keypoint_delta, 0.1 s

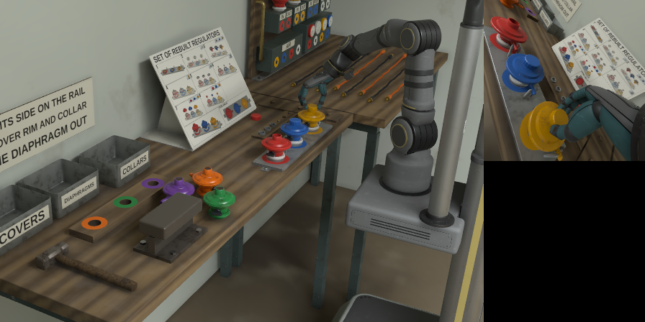R 251 759 2045, 0 100 0, -100 0 5, 26, tips 12 20 104, 20 57 105, 5 59 105. Base. Camera 850, 2 42 91, 100 -4 0

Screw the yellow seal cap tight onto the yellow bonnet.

R501501500479499485519500515t503521494i498488497m500490497 B500500500
